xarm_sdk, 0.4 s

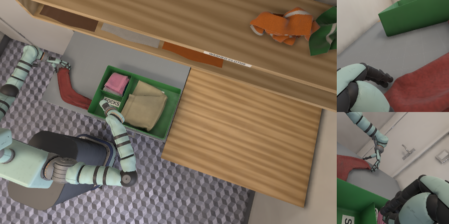R 457 -245 973, 17 26 -95, 52 80 31, 0, tips 12 37 102, 19 42 106, 3 40 105. L 611 209 795, -33 -27 -90, -54 84 -6, 81, tips 13 11 103, 18 -89 104, 4 -90 105. Base. Camera 322 -680 2073, 19 7 -98, 34 -94 0
right.set_servo_cartesian([456.7, -244.9, 973.2, 162.1, 0.0, 146.7])
right.set_gripper_position(0)
right.move_thumb(11.6, 37.2, 102.3)
right.move_index(19.2, 42.5, 105.7)
right.move_middle(2.9, 40.3, 105.1)
left.set_servo_cartesian([610.8, 209.2, 795.0, -176.1, -25.0, -149.2])
left.set_gripper_position(850)
left.move_thumb(13.3, 10.5, 102.8)
left.move_index(18.0, -88.9, 104.3)
left.move_middle(3.5, -89.9, 105.1)
base.move(0.0, 0.0, 0.0)

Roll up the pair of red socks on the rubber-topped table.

right.set_servo_cartesian([456.7, -244.8, 973.2, 162.1, 0.0, 146.7])
right.move_thumb(10.8, 37.5, 102.1)
right.move_index(18.6, 41.4, 105.4)
right.move_middle(2.5, 41.7, 105.3)
left.set_servo_cartesian([611.0, 209.5, 791.6, -176.1, -24.9, -149.2])
left.set_gripper_position(797)
left.move_thumb(12.3, 4.5, 104.8)
left.move_index(17.9, -82.6, 105.1)
left.move_middle(3.6, -83.9, 105.0)
base.move(-0.1, -0.1, 0.0)
